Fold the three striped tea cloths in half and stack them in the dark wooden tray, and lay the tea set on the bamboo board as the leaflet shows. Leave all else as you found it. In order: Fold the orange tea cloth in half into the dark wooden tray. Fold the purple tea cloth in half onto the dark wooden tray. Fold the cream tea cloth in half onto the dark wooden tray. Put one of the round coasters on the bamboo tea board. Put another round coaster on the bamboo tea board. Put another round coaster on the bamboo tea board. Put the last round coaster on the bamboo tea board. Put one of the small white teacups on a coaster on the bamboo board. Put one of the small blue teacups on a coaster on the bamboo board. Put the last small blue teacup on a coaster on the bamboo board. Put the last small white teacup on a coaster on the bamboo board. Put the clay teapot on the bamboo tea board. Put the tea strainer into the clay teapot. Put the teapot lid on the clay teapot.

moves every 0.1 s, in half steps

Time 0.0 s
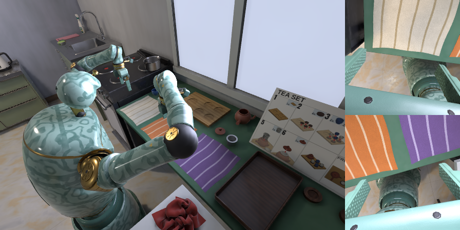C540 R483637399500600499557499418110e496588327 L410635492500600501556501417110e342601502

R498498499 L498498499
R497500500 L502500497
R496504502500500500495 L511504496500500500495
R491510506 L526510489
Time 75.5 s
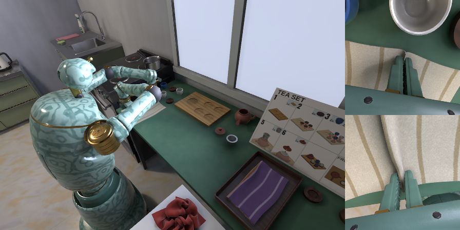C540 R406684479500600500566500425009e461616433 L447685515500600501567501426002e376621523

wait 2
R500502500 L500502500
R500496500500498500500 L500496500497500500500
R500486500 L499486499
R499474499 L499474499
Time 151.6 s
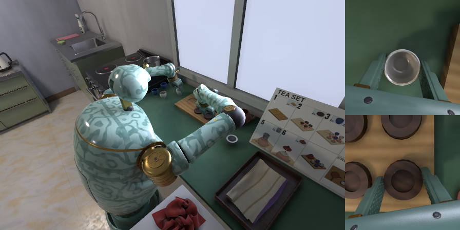C540 R535678455522594526576500435058e543611372 L493679535527594521561500421051e408625507

R498504499
R500504500
R500504500
R498504499
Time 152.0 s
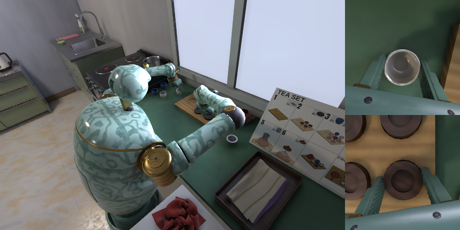C540 R535679455522594526576500435058e543612372 L493679535527594521561500421051e408625507

R498502499
R498502499
R500506500
hold
R500498500500500500500
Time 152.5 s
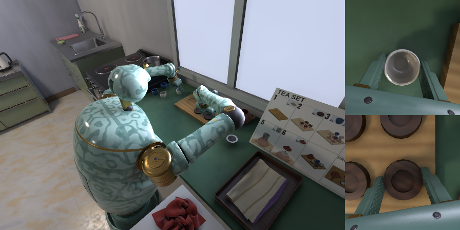C540 R535679455522594526576500435058e543612372 L493679534527594521561500421051e408625507

hold
hold
hold
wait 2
R498498499500500500511
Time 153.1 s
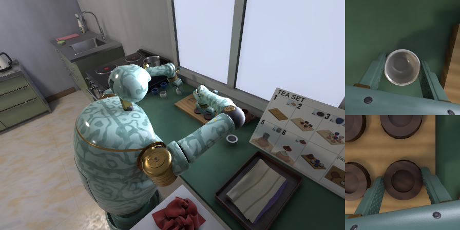C540 R535679455522594526576500435058e543612372 L493679535527594521561500421051e408625507

hold
hold
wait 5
R498492499 L498490499
R497482497 L498482499
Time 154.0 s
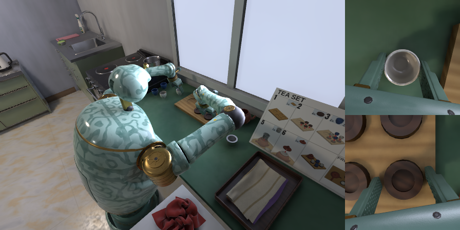C540 R535678455522594526576500435069e543612372 L493678535527594521561500421051e408625507

R495468496 L498468499
R496456492500500500504 L500456497
R504446480500502500500 L508448486500504500500
R510444465500504500508 L520448475500508500500
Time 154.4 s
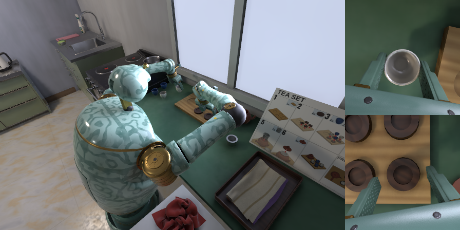C540 R535670453522594526576500435073e543606370 L493670534528594521560500420051e408622507

R521448445500506500500 L535452456499510502500
R532456431500506500504 L548458444499510502500
R534468432500504500500 L553474437500510500500
R532478441500502500504 L552488439500512500500
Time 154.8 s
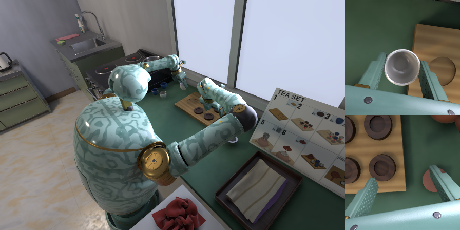C540 R541661440523594526573500432082e547600357 L503662523528594519554500416051e416618506

R527486447 L551496441500512500500
R527488447499502502503 L552496442500514500500
R527490450 L553496440501514498500
R526490452498500499504 L555498439500512497500
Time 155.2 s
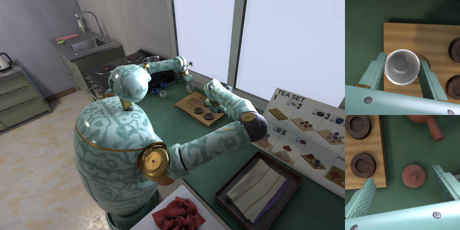C540 R547658430523594525573501432089e550599345 L514661511530594516546501411051e426618504

R524492455 L557498438498512499500e555492480
R525494456500500500503 L557498438500514500500
R524494458 L559496437500514500500
R521494461500500500504 L559498437500514500500
